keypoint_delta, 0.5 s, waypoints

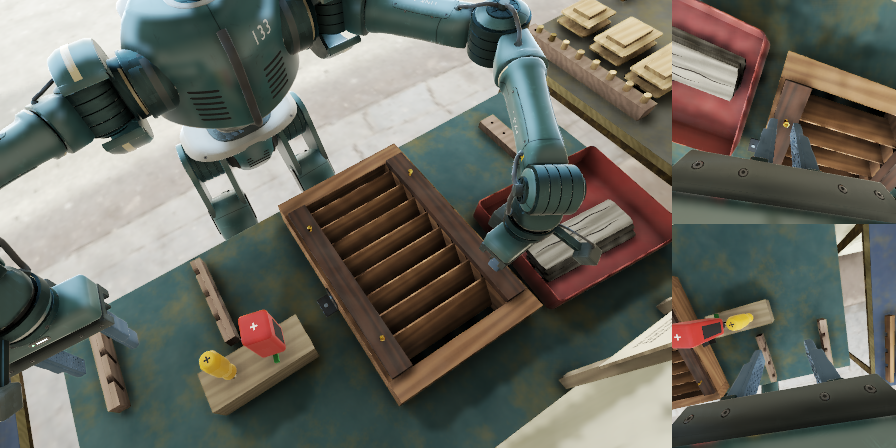R -327 468 97, 3 100 -9, -87 -1 -49, 56. L 233 628 274, 1 100 0, -81 0 -58, 20. Base. Camera 743, -7 87 49, 100 8 0

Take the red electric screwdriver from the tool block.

R590530616553468398507465407 L563448638499500502501500499 B500500500
